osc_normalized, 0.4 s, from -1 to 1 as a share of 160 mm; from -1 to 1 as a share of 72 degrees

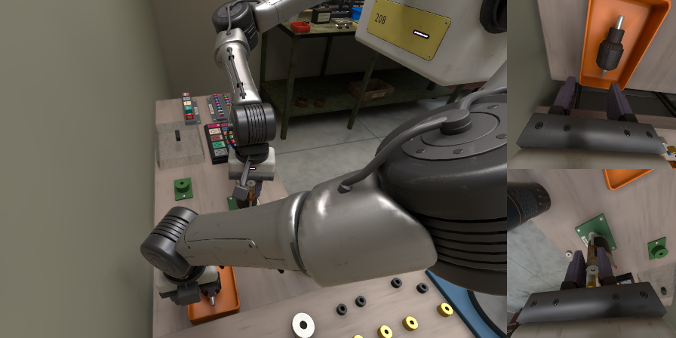R 432 96 164, 0 0 -100, 96 -28 0, 21. L 589 265 101, 0 0 -100, -100 4 0, 50. Base. Camera 542 468 591, -21 -69 -69, -96 27 3

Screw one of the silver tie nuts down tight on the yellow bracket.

[0.045, -0.038, -0.001, 0.001, 0.000, -0.584, 0.34, 0.000, 0.000, 0.000, 0.000, 0.000, 0.000, -0.07, 0.000, 0.000, 0.000]
